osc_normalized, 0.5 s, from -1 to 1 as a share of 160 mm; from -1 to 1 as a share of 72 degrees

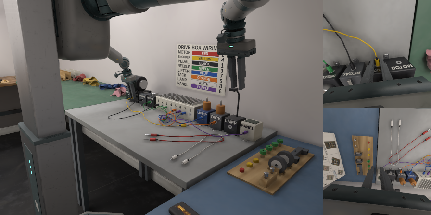R 451 -463 294, 24 -2 -97, 9 100 1, 23. L 629 486 47, 24 0 -97, 0 100 0, 23. Base. Camera -338 -925 460, 64 72 -28, 75 -66 0

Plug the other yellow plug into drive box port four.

[-0.004, 0.000, 0.002, 0.000, 0.000, 0.000, 0.65, -0.107, -0.012, 0.116, 0.000, 0.000, 0.000, 0.65, 0.000, 0.000, 0.001]
